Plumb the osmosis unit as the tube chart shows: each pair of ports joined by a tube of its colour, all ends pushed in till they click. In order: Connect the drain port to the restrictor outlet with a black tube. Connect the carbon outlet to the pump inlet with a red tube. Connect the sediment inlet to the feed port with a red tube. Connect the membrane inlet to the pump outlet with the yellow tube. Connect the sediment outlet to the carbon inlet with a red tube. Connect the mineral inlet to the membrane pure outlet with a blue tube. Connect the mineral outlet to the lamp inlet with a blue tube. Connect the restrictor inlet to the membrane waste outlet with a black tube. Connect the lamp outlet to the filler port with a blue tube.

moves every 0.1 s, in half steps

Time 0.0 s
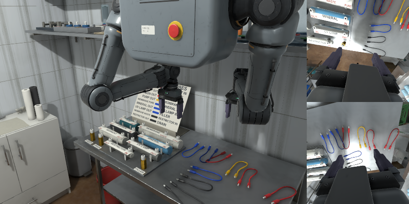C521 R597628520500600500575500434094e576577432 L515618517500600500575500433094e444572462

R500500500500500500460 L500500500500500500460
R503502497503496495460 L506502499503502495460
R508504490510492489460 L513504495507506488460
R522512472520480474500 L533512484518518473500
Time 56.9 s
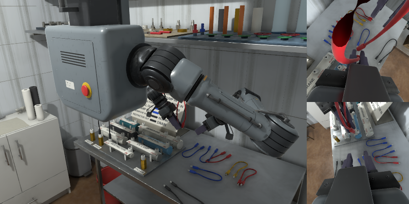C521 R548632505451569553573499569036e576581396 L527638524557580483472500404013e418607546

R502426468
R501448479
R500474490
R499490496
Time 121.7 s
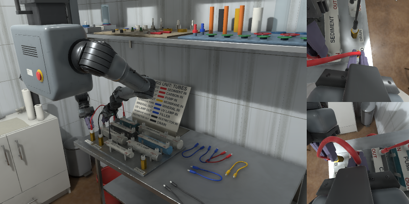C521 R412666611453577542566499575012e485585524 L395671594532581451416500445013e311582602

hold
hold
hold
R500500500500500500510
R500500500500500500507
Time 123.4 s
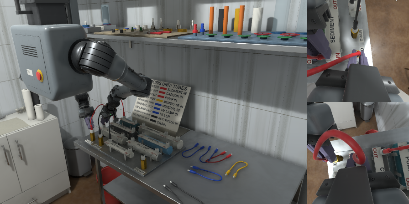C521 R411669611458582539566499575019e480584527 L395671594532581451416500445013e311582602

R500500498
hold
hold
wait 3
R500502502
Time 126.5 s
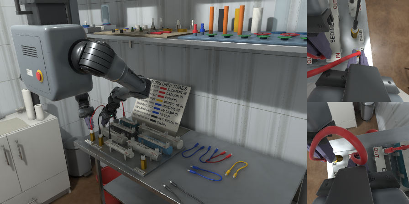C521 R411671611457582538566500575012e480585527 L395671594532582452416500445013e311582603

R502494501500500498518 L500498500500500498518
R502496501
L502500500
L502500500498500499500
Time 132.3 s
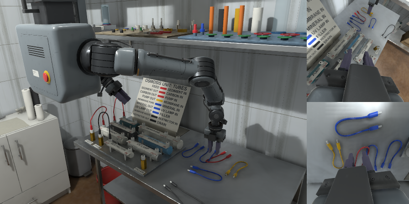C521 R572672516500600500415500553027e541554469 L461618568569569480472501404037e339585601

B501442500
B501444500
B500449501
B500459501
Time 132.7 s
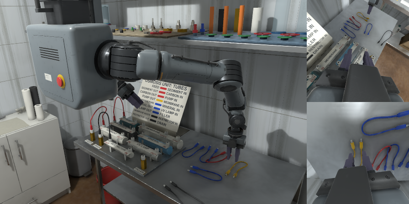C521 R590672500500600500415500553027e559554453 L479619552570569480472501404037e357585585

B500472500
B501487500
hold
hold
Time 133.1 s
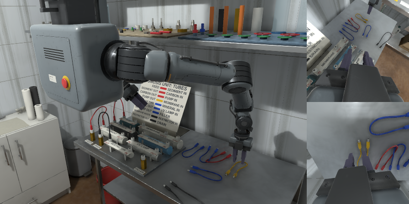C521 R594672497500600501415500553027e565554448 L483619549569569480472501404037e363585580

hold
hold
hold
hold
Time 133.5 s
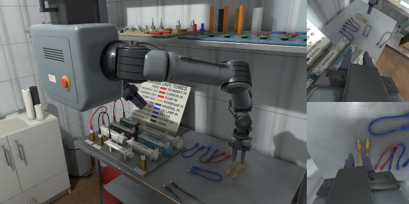C521 R594672497500600500415500553027e565554448 L482619549569569480472501404037e363585580

R500508500
R498518500
R494542501500502500500
R494564501500504500500
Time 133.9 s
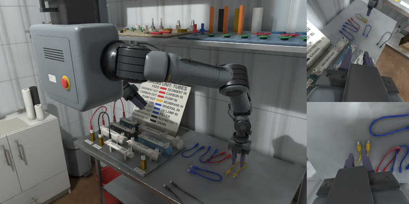C521 R594679497500600500416500554027e564558450 L482619549569569480472501404037e363585580

R492576502
R495572503500502500500
R496552501
R500532500500502498473
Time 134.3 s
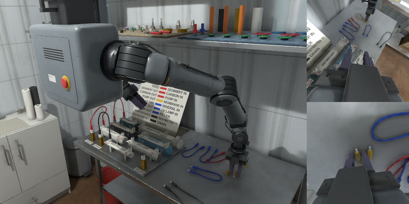C521 R592692498499600500417500555027e558569457 L482619549569569480472501404037e363585580

R502516500
R500508502502500500500
hold
hold
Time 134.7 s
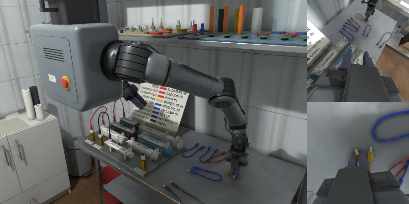C521 R592694498500600501417499556012e557571458 L482619549569569480472501404037e363585580

hold
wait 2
R501494498 L500506500
R501484498 L500516500
R500458500 L500536500
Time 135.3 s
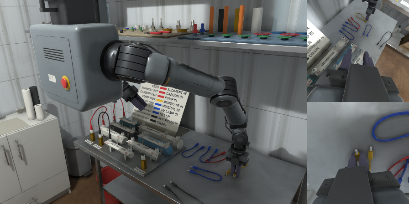C521 R592692498500600501417500556012e558570456 L482621549570569480472501404037e363586579

R500432502 L498558500
R500412500 L498570500
R493402504502498501500 L498570500
R473396517511490503500 L498554500
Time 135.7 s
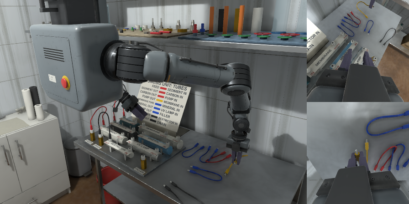C521 R591672499500600503416498554012e564556447 L482636549569569480472500404037e359590574

R449394529523480502500 L500532500
R423406546537470501500e514444406 L500514502500500500500
R403422559548462501500
R390440564553458497500
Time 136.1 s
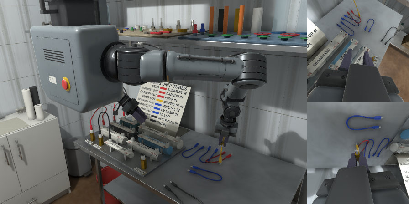C521 R574652509496595531406486530012e568545428 L482639549569569480472500404037e359592573

R389450567556460492500
R389456567557462490500
R390454564558464486500e490516461
R390454562557466482500e492522475 L500500500
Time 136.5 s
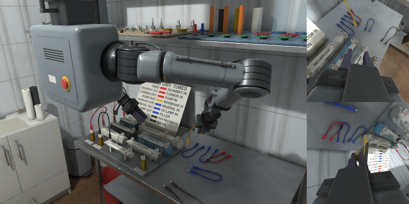C521 R549641523491575566400491497012e566547416 L482638549569569480472501404037e359591573

R390454562559468479500e493536496
R390454562560472475500
R393452559559476473500
R400456554553482474500
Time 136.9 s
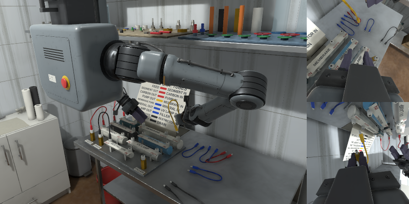C521 R526631536487544589404515478012e564556417 L482639549569569480472500404037e359591572

R415462546548488476500
R441476529533492484500
R468488514518496491500
R489496505507498496500
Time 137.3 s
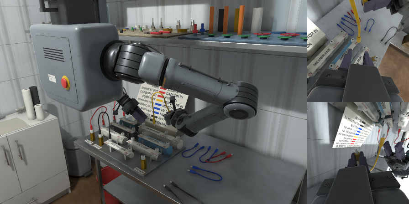C521 R515626542486526596407530478012e562567424 L482639549569569480472501404037e359591573

R499500502
hold
hold
hold
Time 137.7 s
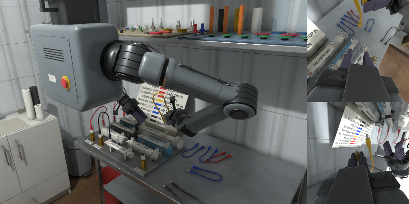C521 R515626542486526596407530478012e562567424 L482639549569569480472501404037e359591572

hold
hold
R499500502
hold
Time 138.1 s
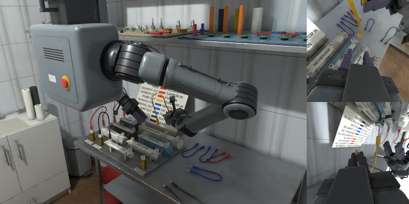C521 R515626542486526596407530478012e562567425 L482639549569569480472501404037e359591572

hold
hold
hold
hold
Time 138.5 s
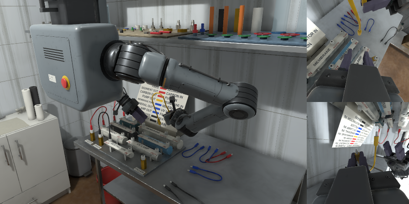C521 R515626542486526596407530478012e562567425 L482639549569569480472501404037e359591572

hold
hold
hold
hold
hold
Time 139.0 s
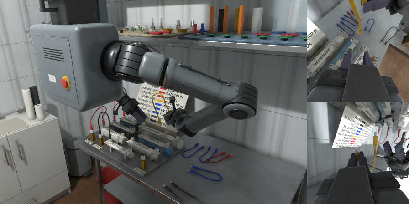C521 R515626542486526596407530478012e562567425 L482639549569569480472501404037e359591572

hold
L504500499
L510498498498500499500
L526496496495502497500
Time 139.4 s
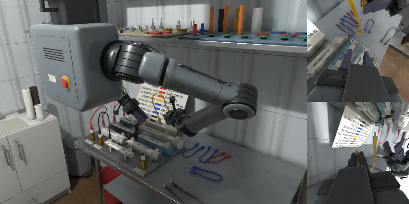C521 R515626542486526596407530478012e562567425 L484638549570568479472499404037e360592572

L544494493493502496500
L555496490490502494500
L559498488490502494500
L553504489493502496500
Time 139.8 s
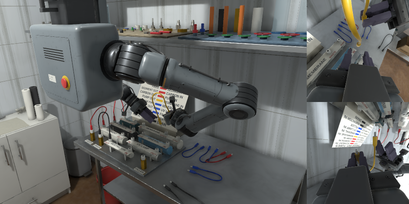C521 R515626542486526596407530478012e562567425 L496638547572564473470494405037e369597572

L545510489495500497500
L531514490
L519512493500500498464
L512508497
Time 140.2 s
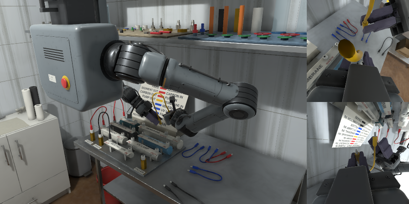C521 R515626542486526596407530478012e562567425 L502640545573562472470493405037e376601570

L504506499
hold
hold
hold
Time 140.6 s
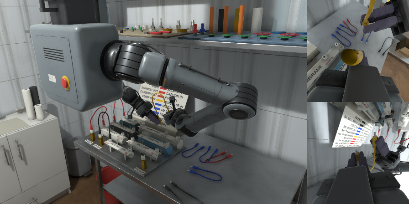C521 R515626542486526596407530478012e562567425 L502641545573562472470493405012e376601570

hold
hold
hold
R500500500500500500510
R500500500500500500509
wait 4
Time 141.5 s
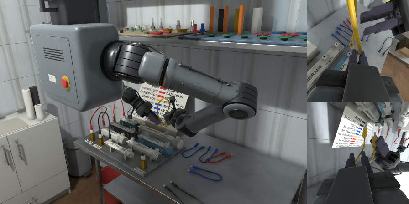C521 R515626542486526596407530478021e562567425 L502641545573562472470493405012e376601570

R500500498
R500498494
R502496483
R504492468
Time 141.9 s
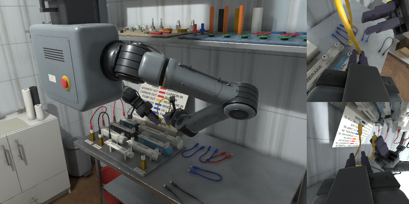C521 R515626541486526596407530478021e562566423 L502641545573562472470493405012e376601570

R507490455498502509500e503476460 L502496500500500502500
R508490451493502522500 L502492500503500503500
R511492460487506538500 L502488500504500507500
R510500475479510557500 L502482500507500511500
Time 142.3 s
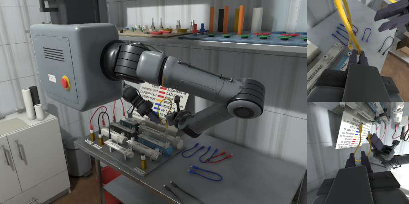C521 R517624531484528594403513479021e562561413 L502639545571565473470494405012e378600571

R510504489474512568515 L502478500507500513500
R508506498470514571500 L504476501507498513500
R507508502466518572500 L504476501507498513500
R507508502466520572500e506482507 L502476500508500515500
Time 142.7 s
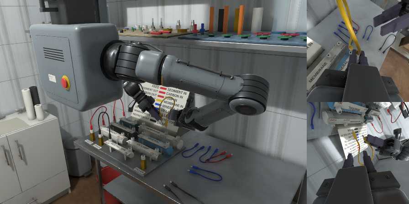C521 R519625530476538589409459493036e562557410 L503634545565573478471497404012e386598574

R509508502466522570500 L502476500508500515500
R509508502463524569500 L502474500507500513500
R508510500461526567500 L502476501507500513500
R506508500461528567500 L502480501507500511500e543472522
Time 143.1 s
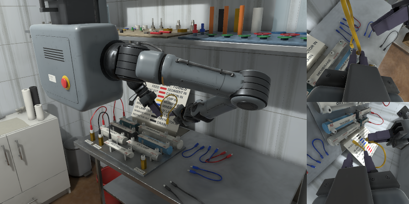C521 R520627530469547582443421524036e564554412 L503629545557580482472499404012e396594578

R509508502459530566500 L502488500504500507500e528472522
R507508502458530562500 L500494500503500503500e515478517
R506508500455532561500 L500498500500500502500e506486509
R506508500455534559500 L500498500
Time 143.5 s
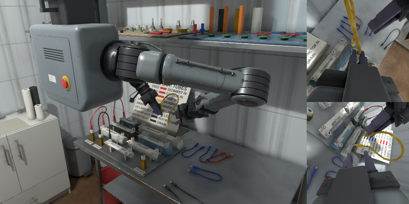C521 R522629530462556574493419558036e564553415 L504627545554583485472501404012e400589582

R508508500454536557500
R508508500452536555500
R506508500451538553500e507492527
R508508500451540551500
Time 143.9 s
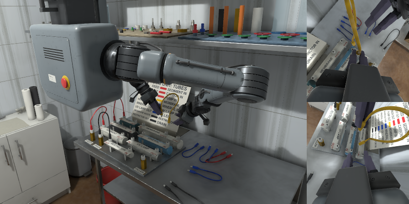C521 R524630530456563564541451577036e566552419 L504627545554583484472500404012e400589582

R508508500452538547500
R506506500454536540500
R504504501464530530500
R504502499478518518500
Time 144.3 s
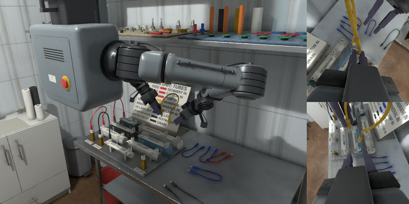C521 R525632530452569554570493571036e566552424 L504627545554582484472500404012e400589582

R501502498490508509500
hold
hold
R500500500500500500500
hold
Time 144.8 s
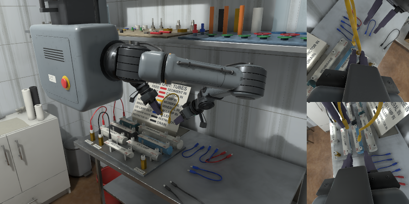C521 R526632530451569553573499569036e566552425 L504627545554582484472500404012e400589582

R499500502498502500500
R496502507496504501500
R489502515488512501500
R482504527478524501500
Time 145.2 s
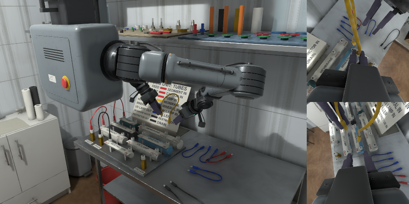C521 R524632532453572552576503565036e566552427 L504627545554582484472500404012e400589582

R475506539471534501500e502496559
R472510544469538499500
R471514542471536499500
R472520538477532499500
